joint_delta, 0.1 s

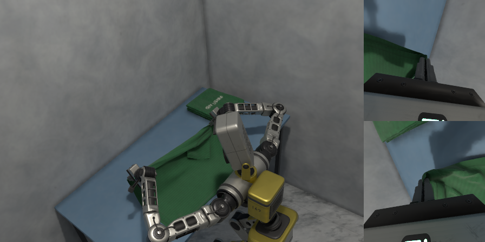R joints 121 76 -98 123 -102 77 -41, 461 -310 141, 64 -1 -77, -77 0 -64, 3. L joints 116 70 -92 113 -108 70 -44, 527 312 193, 78 0 -63, 63 0 78, 3. Torso joints 229. Base. Camera -506 918 1404, 56 -56 -61, -77 -63 -13

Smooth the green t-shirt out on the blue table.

R481472491456507489485498 L484480485468493479495497 B500500500
